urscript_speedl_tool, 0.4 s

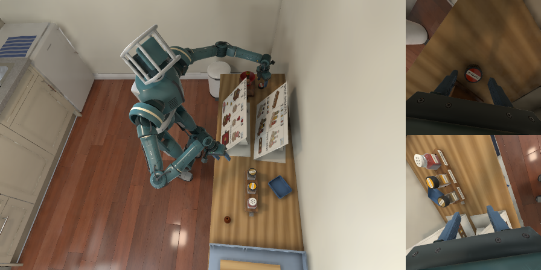R -4 1200 505, 41 90 -15, -86 44 28, 60. L 301 1322 1141, 1 100 -1, 44 -1 -90, 70. Base. Camera 2192, -9 87 48, 100 10 0

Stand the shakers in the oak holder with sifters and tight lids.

speedl(in_tool([0.000, 0.000, 0.000, 0.00, 0.00, 0.00]), a=5) # right
rq_move(116) # right
speedl(in_tool([-0.005, 0.001, 0.043, 0.02, -0.01, -0.02]), a=5) # left
rq_move(94) # left
set_base([0.000, 0.000, 0.000])
